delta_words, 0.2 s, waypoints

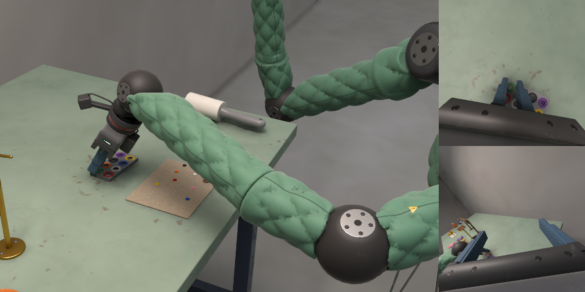R -68 317 1466, -92 18 -33, -31 16 94, 110. L -229 659 1049, -47 88 11, 22 0 97, 19. Camera 683, 2 50 87, 100 -5 0

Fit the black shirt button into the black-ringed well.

R up 1 tipaway 0 L right 12 up 13 away 2 tipaway 0
